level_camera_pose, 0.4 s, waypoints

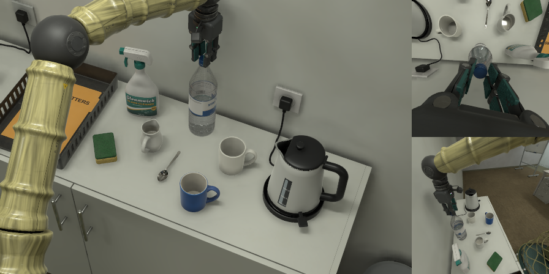R 27 1234 1305, 0 100 1, -80 -1 60, 27. Camera 1553, 2 77 63, 100 -3 0
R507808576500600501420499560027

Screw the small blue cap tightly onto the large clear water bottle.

R507813577500600499482501598000
